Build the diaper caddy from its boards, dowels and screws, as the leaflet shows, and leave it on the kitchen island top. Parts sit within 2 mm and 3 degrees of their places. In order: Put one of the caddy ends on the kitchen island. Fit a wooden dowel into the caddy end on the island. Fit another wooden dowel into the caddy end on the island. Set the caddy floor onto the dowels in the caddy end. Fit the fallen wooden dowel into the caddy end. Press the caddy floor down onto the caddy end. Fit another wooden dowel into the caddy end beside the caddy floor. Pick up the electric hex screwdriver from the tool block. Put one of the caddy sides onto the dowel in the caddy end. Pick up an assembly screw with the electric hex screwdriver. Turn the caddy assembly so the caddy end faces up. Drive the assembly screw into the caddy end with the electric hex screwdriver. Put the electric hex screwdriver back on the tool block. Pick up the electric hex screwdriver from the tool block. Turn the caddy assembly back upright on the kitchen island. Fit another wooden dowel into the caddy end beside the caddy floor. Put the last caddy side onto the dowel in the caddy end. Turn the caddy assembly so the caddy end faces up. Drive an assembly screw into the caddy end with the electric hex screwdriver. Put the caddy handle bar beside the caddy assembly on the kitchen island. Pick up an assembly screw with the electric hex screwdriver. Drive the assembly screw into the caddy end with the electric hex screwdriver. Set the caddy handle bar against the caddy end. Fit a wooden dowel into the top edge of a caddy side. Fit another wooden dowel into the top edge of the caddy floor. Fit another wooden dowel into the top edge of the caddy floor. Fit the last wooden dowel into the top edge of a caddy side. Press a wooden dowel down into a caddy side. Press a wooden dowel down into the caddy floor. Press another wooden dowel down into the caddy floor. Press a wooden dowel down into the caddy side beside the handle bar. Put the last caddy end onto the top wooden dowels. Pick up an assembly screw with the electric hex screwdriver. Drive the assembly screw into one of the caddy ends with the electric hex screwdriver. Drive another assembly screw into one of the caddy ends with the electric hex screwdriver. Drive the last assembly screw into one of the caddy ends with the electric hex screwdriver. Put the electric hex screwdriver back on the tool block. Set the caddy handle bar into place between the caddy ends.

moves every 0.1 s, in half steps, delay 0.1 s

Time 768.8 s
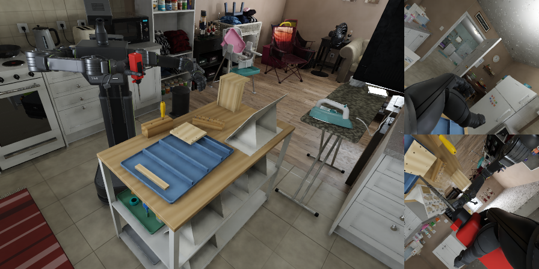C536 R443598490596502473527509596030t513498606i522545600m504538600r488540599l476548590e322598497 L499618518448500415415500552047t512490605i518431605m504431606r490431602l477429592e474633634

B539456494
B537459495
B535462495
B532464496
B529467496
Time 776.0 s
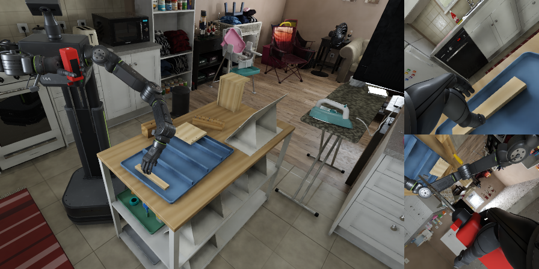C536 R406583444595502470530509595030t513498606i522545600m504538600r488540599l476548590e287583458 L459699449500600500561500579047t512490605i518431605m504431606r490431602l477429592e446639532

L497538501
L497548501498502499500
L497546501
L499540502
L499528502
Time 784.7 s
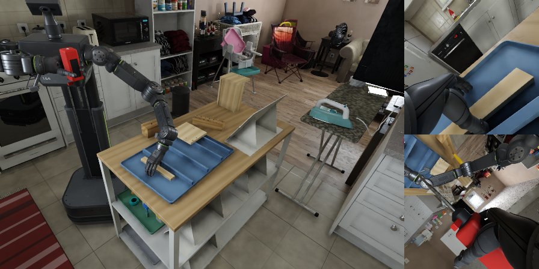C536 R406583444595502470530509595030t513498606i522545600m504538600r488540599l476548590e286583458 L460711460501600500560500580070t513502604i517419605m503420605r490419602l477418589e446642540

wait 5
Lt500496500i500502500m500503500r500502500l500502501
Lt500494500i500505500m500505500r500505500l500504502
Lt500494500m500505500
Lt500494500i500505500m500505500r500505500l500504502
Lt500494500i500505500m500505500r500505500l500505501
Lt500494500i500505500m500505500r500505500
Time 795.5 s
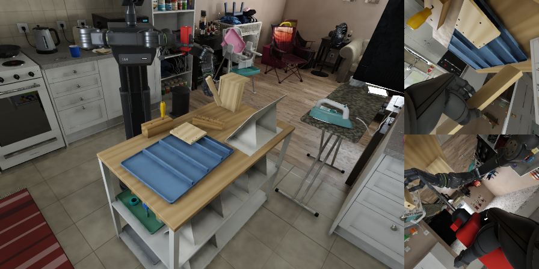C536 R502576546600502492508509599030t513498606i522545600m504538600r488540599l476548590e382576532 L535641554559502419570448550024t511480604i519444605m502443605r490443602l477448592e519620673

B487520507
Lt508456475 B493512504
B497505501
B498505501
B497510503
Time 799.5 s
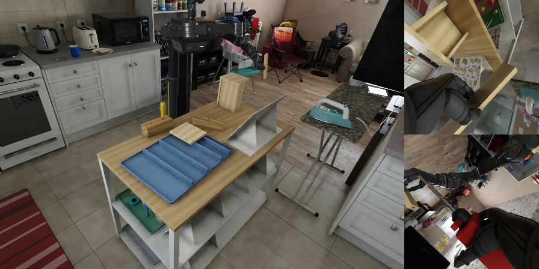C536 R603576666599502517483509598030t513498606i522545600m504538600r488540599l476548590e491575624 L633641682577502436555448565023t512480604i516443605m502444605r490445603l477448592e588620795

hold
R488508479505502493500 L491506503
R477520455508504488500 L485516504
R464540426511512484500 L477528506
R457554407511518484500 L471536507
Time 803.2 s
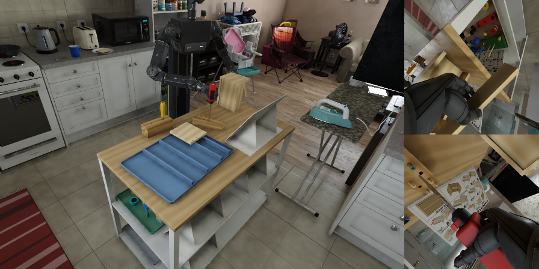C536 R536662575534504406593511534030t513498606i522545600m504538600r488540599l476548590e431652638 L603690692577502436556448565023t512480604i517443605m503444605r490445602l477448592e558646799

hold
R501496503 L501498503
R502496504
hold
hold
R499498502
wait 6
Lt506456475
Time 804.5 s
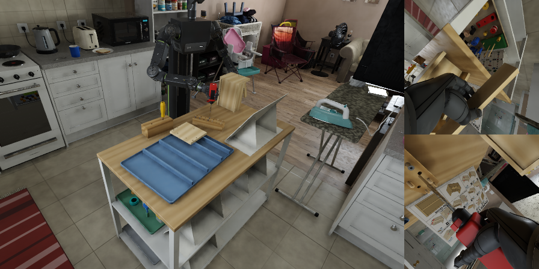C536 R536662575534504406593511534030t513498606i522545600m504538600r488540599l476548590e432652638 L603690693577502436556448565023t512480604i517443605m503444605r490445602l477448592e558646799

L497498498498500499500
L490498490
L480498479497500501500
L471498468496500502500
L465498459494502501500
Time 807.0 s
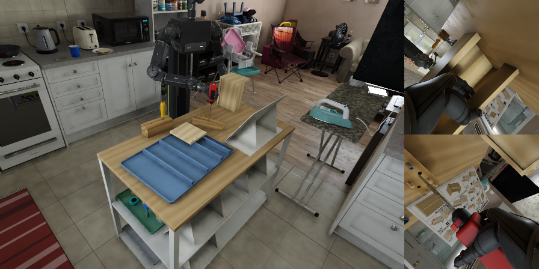C536 R536662575534504406593511534030t513498606i522545600m504538600r488540599l476548590e432652638 L583689669576499435565492576024t512480604i517444605m503444605r490445602l477448592e551660783

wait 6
Lt502470489i499516495m501509497r500504499
Lt500495499i500503499m500502499r500501500
Lt500501500i500499500m500499500r500499500l500499500
Lt500501500i501498500m500498500r500498500l500498500
Lt500501499i500498500m500498500r500497500l500497500
Lt500501499i500498500m500497500r500497500l500497500
Lt501506499i500493500m500493500r500493500l500490500
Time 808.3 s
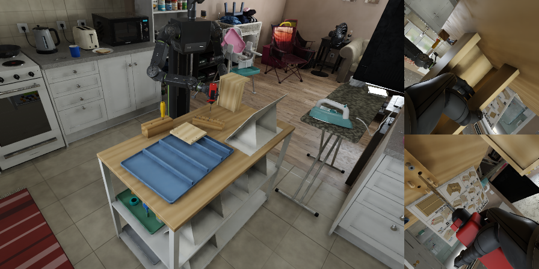C536 R536662575534504406593511534030t513498606i522545600m504538600r488540599l476548590e432652638 L583690669576499435565492576030t512483604i517441605m503442605r489443602l477445592e551660783

Lt501511500i500488500m500488500r500488500l499484500
Lt501512500i500485500m501486500r500487500l499482500
Lt500508501i500491500m501490500r500489500l500487500
hold
Lt500500501
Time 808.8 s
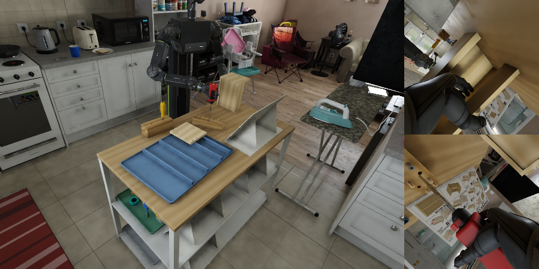C536 R536662575534504406593511534030t513498606i522545600m504538600r488540599l476548590e432652638 L583690668576499435565492576057t513496604i517426605m503427605r489427603l476425592e551660783

L500500500496500502500t500499500
L501500498490500508500
L506498492486500513500
L517492485489504509500
L528488478494512505500
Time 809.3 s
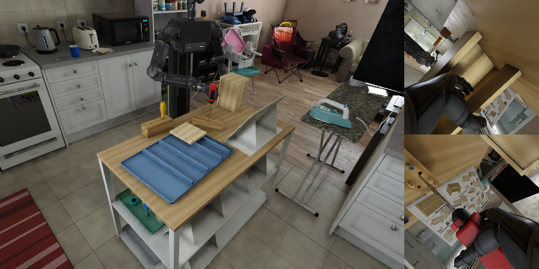C536 R536662575534504406593511534030t513498606i522545600m504538600r488540599l476548590e432652638 L584690668576499435565499576056t513495604i517426605m504426605r489426603l477426592e554660781

L532486471499522502500
L533486467500532500500
L528486466500542500500
L523488467500546500500
L514490473503544499500
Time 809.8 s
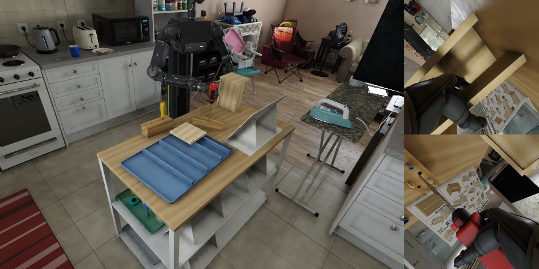C536 R536662575534504406593511534030t513498606i522545600m504538600r488540599l476548590e432652638 L589687660562499421579501561056t513495604i517426605m504426605r489426602l477426592e578650774

L507494483503538499500
L500496490503528499500
L498498496500518500500
hold
L500498500500504500500l499498499
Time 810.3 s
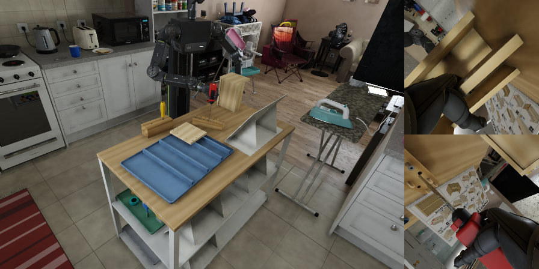C536 R536662575534504406593511534030t513498606i522545600m504538600r488540599l476548590e432652638 L590686656543499410590501543056t513495604i517426605m504426605r489426602l477426592e588643768

hold
hold
Ll499497499
hold
Ll499496499
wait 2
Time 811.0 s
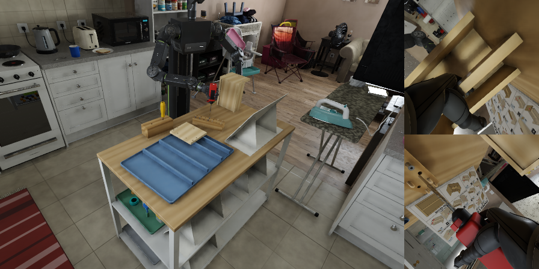C536 R536662575534504406593511534030t513498606i522545600m504538600r488540599l476548590e432652638 L590686656542499409591500542056t513495604i517426605m504426605r489426602l477424591e589643767

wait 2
Ll500501500
Li500508500m500508500r500508500l499501500
Li501514501m499513501r499515500l497510503
Li501519498m500518497r499520497l498519503
Li501520496m500519494r500519495l498519503
Li500519494m501518492r501518493l503518500
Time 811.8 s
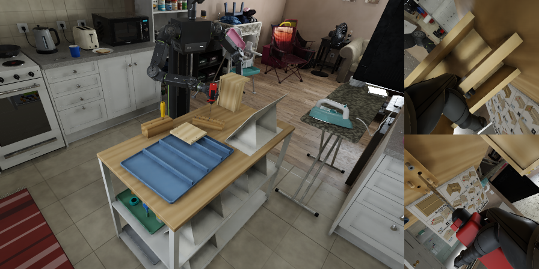C536 R536662575534504406593511534030t513498606i522545600m504538600r488540599l476548590e432652638 L590686656542499409591500542041t513495604i518442605m503441604r488443601l474435594e589643767

Li499518492m501517491r502517492l505517498
Li498517490m501515489r502515490l506516497
Li498516489m500514488r502514489l506516495
Li498511490m500512487r502513488l506515493
Li499507491m500511486r501511487l506514492
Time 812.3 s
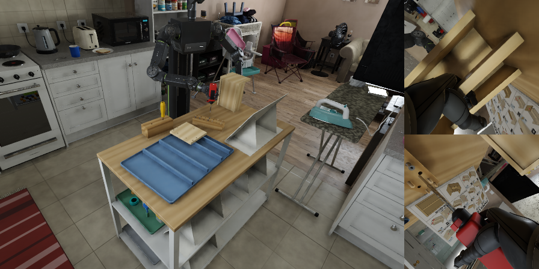C536 R536662575534504406593511534030t513498606i522545600m504538600r488540599l476548590e432652638 L590686656542499409591500542015t513495604i516469592m504466588r491467587l480459591e589643767

Li500503493m500509485r502510486l506513491
Li500502494m500506487r501508486l505512489
Li500501494m500502490r501504488l502512489
hold
hold
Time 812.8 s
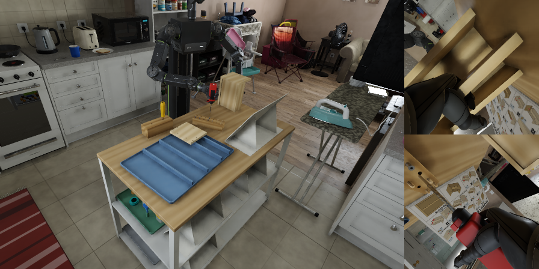C536 R536662575534504406593511534030t513498606i522545600m504538600r488540599l476548590e432652638 L590686656542500409591499542009t513497604i516475580m504476569r493480567l484477578e589643768

Li500500494m500498494r500498494l502502497
Lt499495501i500500494l502502498
Li500500494m500497495r499498495
Li500500494m500497495r499497495
Li500499494m500496495r499497495
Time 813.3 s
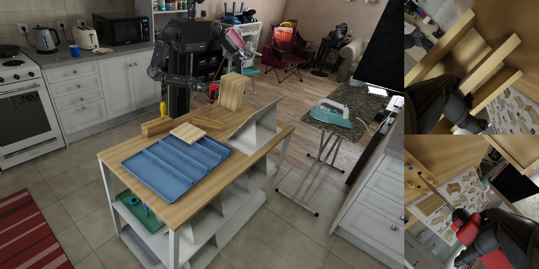C536 R536662575534504406593511534030t513498606i522545600m504538600r488540599l476548590e432652638 L590686656542500409591499542012t513498604i516475572m504474562r493477560l483478577e589643768

Lt499496500i500499494r500497495
hold
Lt495499500i500498495m500496496r500496496l501495506
Lt495487500i500498495m501496496l500486510
Lt496486500i500497495m501496496r500496496l501486510
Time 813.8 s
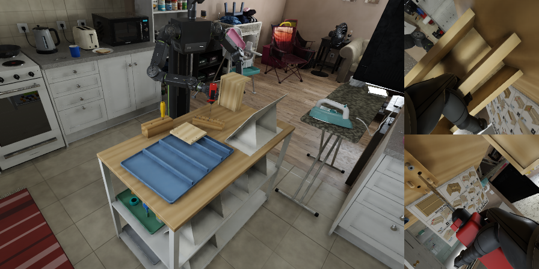C536 R536662575534504406593511534030t513498606i522545600m504538600r488540599l476548590e432652638 L590686656542500409591499542013t510496604i516473563m504468556r492473554l483472583e589643767

Li501497496m501496497r499496496l501484508
Lt499493500i501497496m500496497r499497495l501483506
Lt500494500i501497496m500496496r499497494l501483504
Lt500494500i500497496r500497494l501482502
Lt501493499i500497496m499498496r500497494l500482500
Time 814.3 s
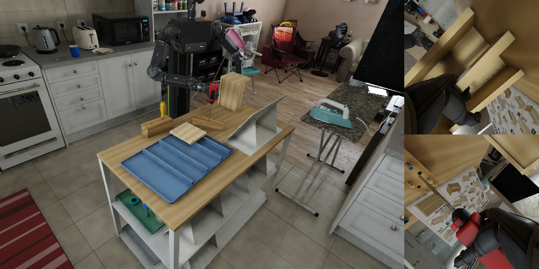C536 R536662575534504406593511534030t513498606i522545600m504538600r488540599l476548590e432652638 L590686656542499409591500542003t508482604i517468556m505465553r492470550l482446593e589643767

hold
hold
Lt500496499i501498498m500502502r500497499l498510501
Lt499494499i501497498m501503504r500496499l498514501
Lt498493499i501496498m501503505r499495499
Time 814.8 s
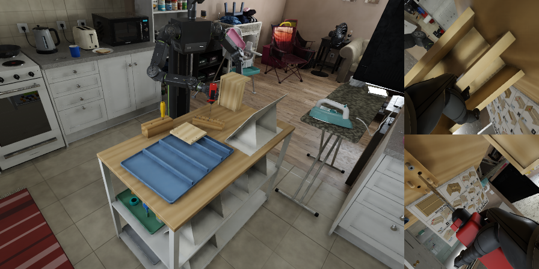C536 R536662575534504406593511534030t513498606i522545600m504538600r488540599l476548590e432652638 L590686656542499409591500542000t509476603i518465553m504467554r492469551l480442594e589643767

Lt499491498m501502503l501505500
Lt499491498i500498498m500499499r499496496l502501500
Lt500492498i500500498m500498497r499497495
hold
hold
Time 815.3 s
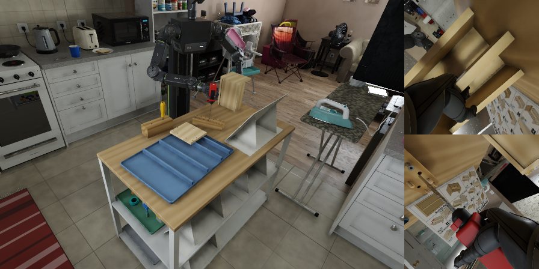C536 R536662575534504406593511534030t513498606i522545600m504538600r488540599l476548590e432652638 L590686656542500409591499542000t507469601i518464553m505466554r491468551l481444594e589643767

Li499502501r501501498
Lr502501497
L496498502499500502500i499503502r502502496
L498500503500500500500r502500495
L499500504501500498500i500501499r500499494
L503502507502500497500t502495499i501499497r499497494
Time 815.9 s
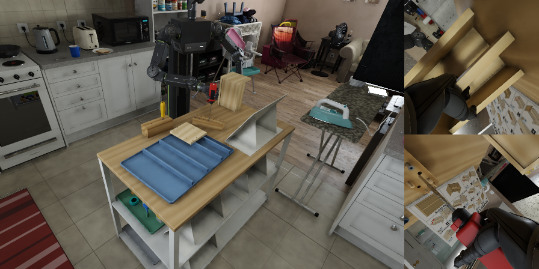C536 R536662575534504406593511534030t513498606i522545600m504538600r488540599l476548590e432652638 L590686656541500409591498541000t506470601i517467555m505466554r493470550l481445594e589642768

L504502508505500496500
L506502509506500495500
L506502509506500495500i500499499r499498500
L508502510505500493500r498497500
Li499498500r498496500
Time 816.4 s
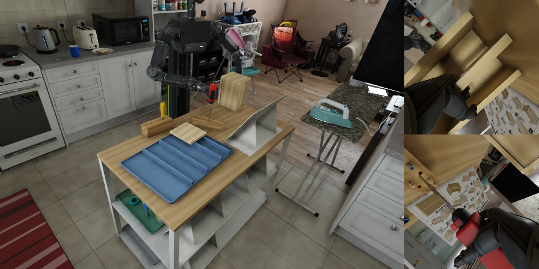C536 R536662575534504406593511534030t513498606i522545600m504538600r488540599l476548590e432652638 L591686657542502409591494542000t508468601i518465553m505466554r492469550l481446594e590641769

L505502506502500497500t500497499r498495499
Li499500499r500496497
L502500504t499495499i499501498r501497495
L502500504499502497500
hold
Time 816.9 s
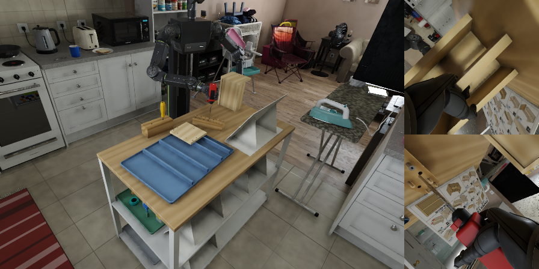C536 R536662575534504406593511534030t513498606i522545600m504538600r488540599l476548590e432652638 L591687657542503409590492542000t507468601i517464554m505466554r491467551l481446594e590641769

Li502502499r501503497
hold
Li503503499r501504495
Lt501495499i502502498
Li501501497r500499495
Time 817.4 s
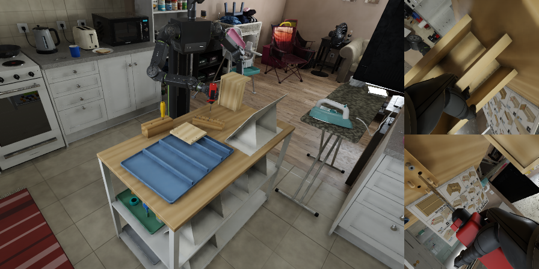C536 R536662575534504406593511534030t513498606i522545600m504538600r488540599l476548590e432652638 L592687657542503409591492542000t506468601i519466554m505466554r492471550l481446594e590640769

Li498500497r499496495
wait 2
Li499498501r500496501l501499500
Li499498501r499494501l500488500
Li499497501r499494501l500487499
Li499499500r499494499l499482497
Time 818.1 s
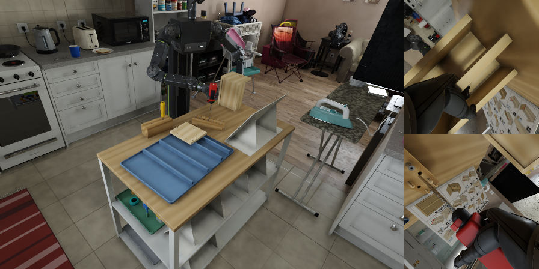C536 R536662575534504406593511534030t513498606i522545600m504538600r488540599l476548590e432652638 L592687657542503409591492542000t507468601i517463555m505466554r491467552l480436594e590640769

Li500501498r500496497l499485496
Li500503496r501499495
Li502505495r501501493l499488496
Li502505495r501502493l498488495
Li503504495r500503493l498488494
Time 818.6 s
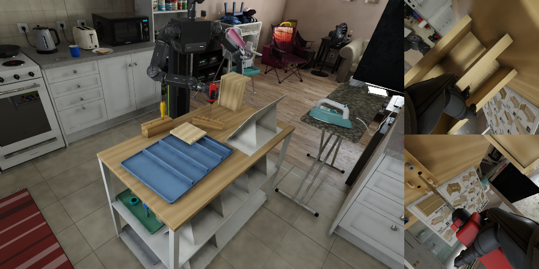C536 R536662575534504406593511534030t513498606i522545600m504538600r488540599l476548590e432652638 L592687657542503409591492541000t507467601i518467552m505466554r492467550l478419589e591640769

hold
Li498496502r499500499l501504502
Li497493504r499498500
Li498492503r499497501
Li499493502r500496499
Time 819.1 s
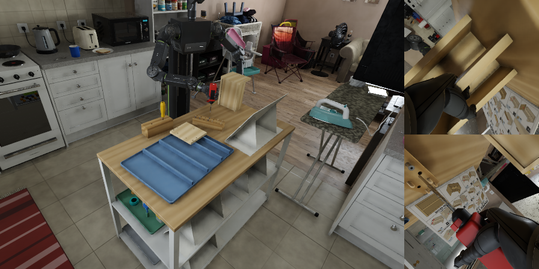C536 R536662575534504406593511534030t513498606i522545600m504538600r488540599l476548590e432652638 L592687658542503409591492541000t507467601i517462555m505466554r491468551l478418589e591640769

L499500502i499498500r500497497l501504501
Lt500494499i500503498r501498495l501506502
hold
hold
Li502506496r500502498l502501500
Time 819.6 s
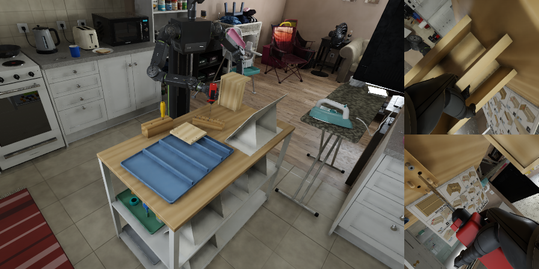C536 R536662575534504406593511534030t513498606i522545600m504538600r488540599l476548590e432652638 L592687658542503409591492541000t507466601i517462555m505466554r492467550l479424591e591640769

Li503507497r499503497l503503501
L499498502i504507497r498503496l503505502
L499496502i503505496r498502495l502506502
L501494503501500498500i499502496r499499495l501501500
L501494506502500497500i496497496r500497495l500494498
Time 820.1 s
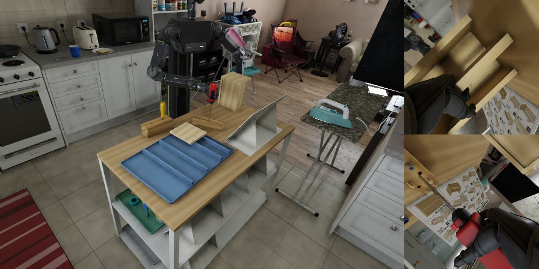C536 R536662575534504406593511534030t513498606i522545600m504538600r488540599l476548590e432652638 L592687658542503409591491541000t506467601i520469553m505466554r490471549l480429592e591640769

L501494506503500495500
L501496506503500495500i498495502r501497500l498487495
L501496506503500495500i500494504r502495500l498488495
L501498506504500498500i500494504r502494500l498488494
L499500504i501496502l498490494
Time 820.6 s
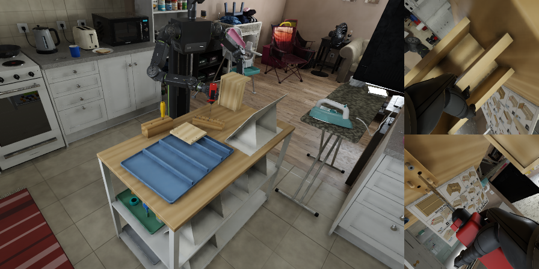C536 R536661575534504406593511534030t513498606i522545600m504538600r488540599l476548590e432652638 L593686658542504409590487541000t506466601i517461556m505466554r493467551l478415587e591639770

L498502503503500499500i500500499r500496497l499496498
L499504502i501505495r498498495l500502501
L497504501
hold
Li499504498r499503497l503507503
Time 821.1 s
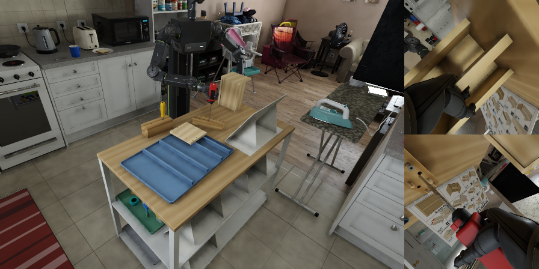C536 R536661575534504406593511534030t513498606i522545600m504538600r488540599l476548590e432652639 L592687658542505409590488541000t506465601i518464554m505466554r492467551l478416587e591639770

Li498504498r499504496
L499502502501500498500i497504497r500505495l502507503
Li497502497r500503494l502509503
Li498499497r501500495l502508502
Li500497497r501496496l502505501
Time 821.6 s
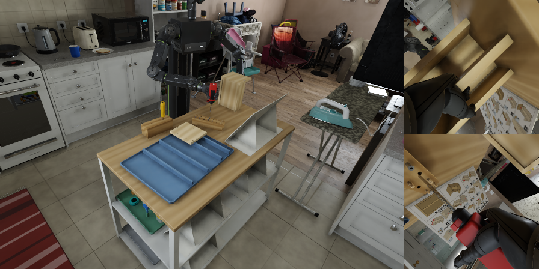C536 R536662575534504406593511534030t513498606i522545600m504538600r488540599l476548590e432652638 L592687658542506409590487541000t506467601i515467553m505466554r491472549l480427592e591639770

hold
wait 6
R497506501501500498500
R497514501
R497518501
R497518501499500497500
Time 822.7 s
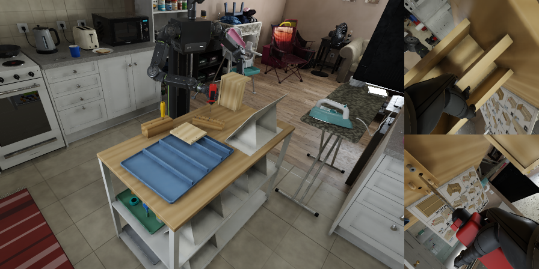C536 R536664575534504406593510534030t513498606i522545600m504538600r488540599l476548590e432653640 L592687658542506409590487541000t505467601i516465553m505466554r492470549l480429592e591639770

R499514502
R499510502
R499508502
R499506502
R499506502
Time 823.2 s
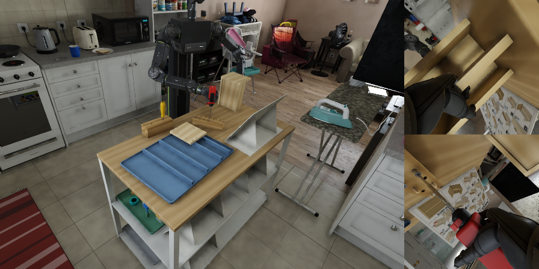C536 R536666575534503406594509534030t513498606i522545600m504538600r488540599l476548590e434655642 L592687658542505409590487541000t505467601i516465553m505466554r492470549l480429592e591639770

R499504502
R499506502
R499508502
R497510501
R497510501
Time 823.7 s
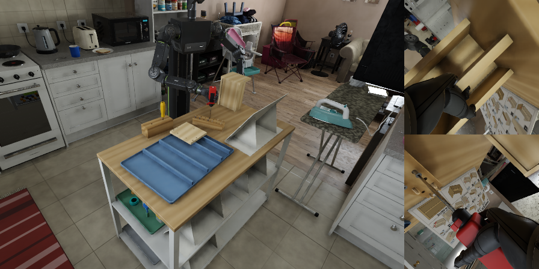C536 R536667575534503406594509534030t512498606i522545600m504538600r488540599l476548590e434655642 L592687658542505409590487541000t506467601i516465553m505466554r492470549l480429592e591639769

hold
Li502500501r499497500l499491497
Li503500502r499495501l498488496
Li503500502r499494501l498487495
Li503501500r499494499l499493497
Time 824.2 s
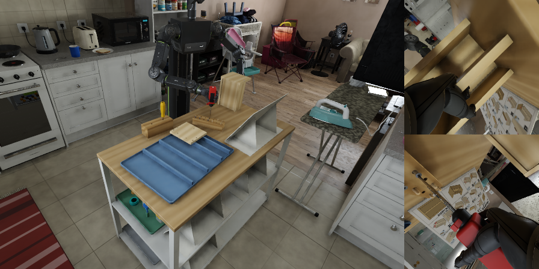C536 R536667575534504406594509534030t512498606i522545600m504538600r488540599l476548590e434655642 L592687658542505409590487541000t506466601i519464555m505466554r491467551l478418589e591639769

Li501502498r500496497l501500500
Li499502495m499500499r500499495l501508503
hold
hold
R497506501
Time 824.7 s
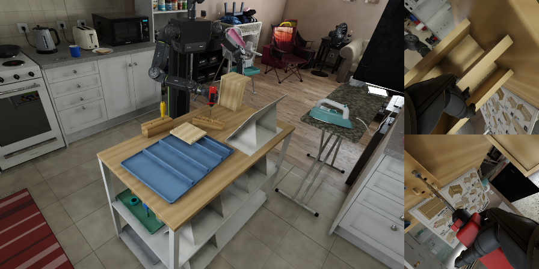C536 R536667575534504406594509534030t512498606i522545600m504538600r488540599l476548590e434655642 L592687658542505409590487541000t506466601i519465553m504466553r491467551l479423590e591639769

R496500502 Li498499500m501500500r501503497l501502501
R496494502 Li497498501r501504496l501506502
R497492501 Lm501499501r501505495l501507502
R497490501 Li498498500r501503494
Li499500499r500500495l501501500
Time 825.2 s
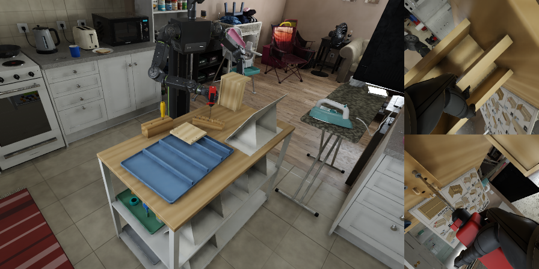C536 R536666575534504406594509534031t512498606i522545600m504538600r488540599l476548590e433655642 L593687658542506409590487541000t506466601i516463555m505466554r492472549l480430592e591639770

Li501502497r500496496l500497499
hold
R499498502
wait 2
R498498503
R495498504
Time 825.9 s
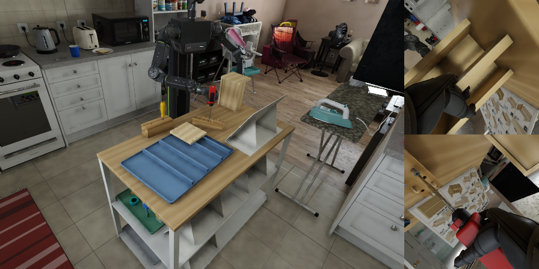C536 R536666575534503406594509534031t512498606i522545600m504538600r488540599l476548590e433655642 L593687658542506409590487541000t506466601i517464554m505465554r492470549l480427591e591639770

R495500504
R496502502
hold
R499502502
R499502502
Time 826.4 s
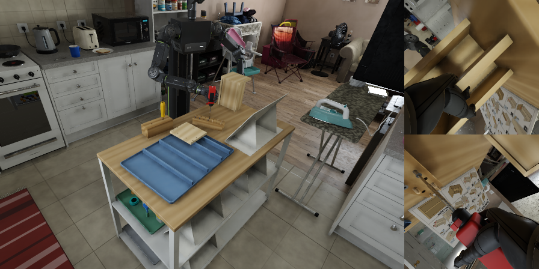C536 R535666575534503406594509534031t512498606i522545600m504538600r488540599l476548590e433655642 L593687658542506409590487541000t506466601i517464554m505465554r492470549l480427591e591639770

R499502502
R499502502
R499502502
hold
L499502502
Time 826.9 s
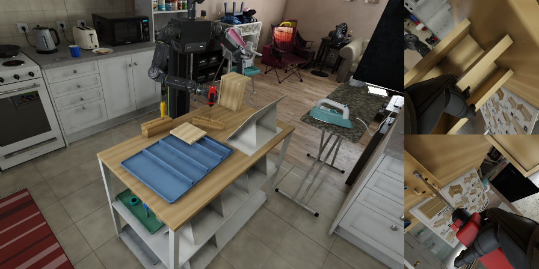C536 R535667576534503406594509534031t512498606i522545600m504538600r488540599l476548590e433655643 L593687658542506409590487541000t506466601i517464554m505465554r492470549l480427591e591639769

hold
hold
R497504501
R497506501
R499508502
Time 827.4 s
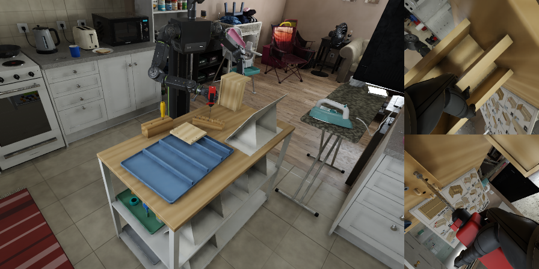C536 R535667575534504406594509534031t512498606i522545600m504538600r488540599l476548590e433656643 L593687658542506409590487541000t506466601i517464554m505465554r492470549l480427591e591639769

hold
hold
hold
R498504499
hold
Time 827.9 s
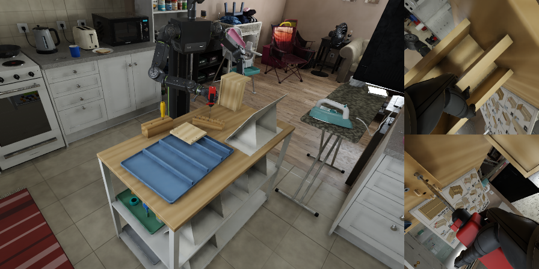C536 R536667576534504406594509534031t512498606i522545600m504538600r488540599l476548590e433656643 L593687658542506409590487541000t506466601i517464554m505465554r492470549l480427591e591639769

hold
hold
R497498501
R497492501
R497476501
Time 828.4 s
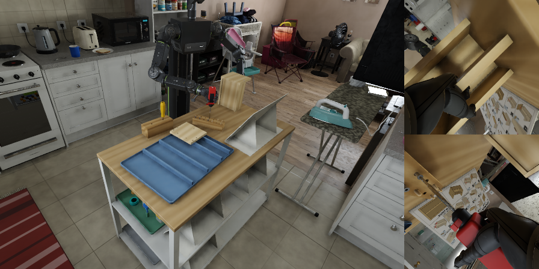C536 R535667575534504406594509534031t512498606i522545600m504538600r488540599l476548590e433655642 L593687658542506409590487541000t506466601i517464554m505465554r492470549l480427591e591639769

R499458502
R499440502
R499434502e487472469
R499434502e489472470
R499442502e492472473
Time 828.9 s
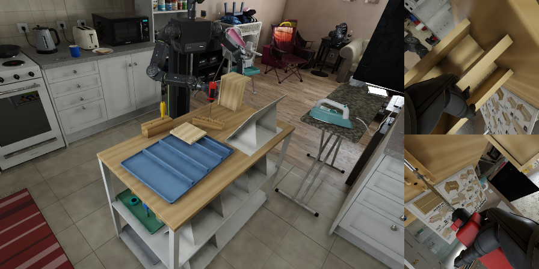C536 R535656575534504406594509534031t512498606i522545600m504538600r488540599l476548590e431651637 L593687658542506409590487541000t506466601i517464554m505465554r492470549l480427591e591639770

R497454501
R499470502
R499482502
hold
hold
